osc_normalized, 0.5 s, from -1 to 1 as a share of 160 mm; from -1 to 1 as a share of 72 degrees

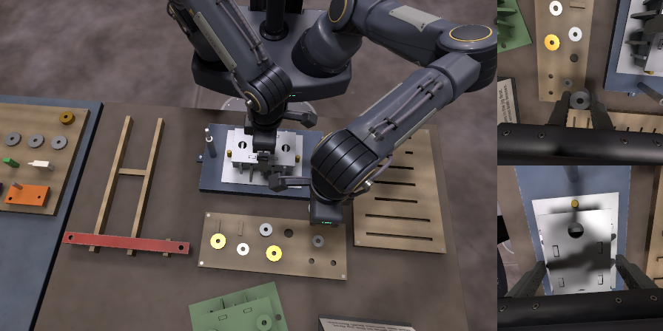R 398 3 87, -1 0 -100, 100 1 -1, 103. L 561 116 152, 0 0 -100, -100 -1 0, 29. Base. Camera 765 11 801, -40 -5 -91, -10 100 -2

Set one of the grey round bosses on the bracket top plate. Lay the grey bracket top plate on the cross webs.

[0.023, -0.030, 0.213, -0.003, 0.002, 0.001, -0.15, -0.001, 0.000, 0.004, 0.000, 0.000, 0.000, 1.00, 0.000, 0.000, 0.000]
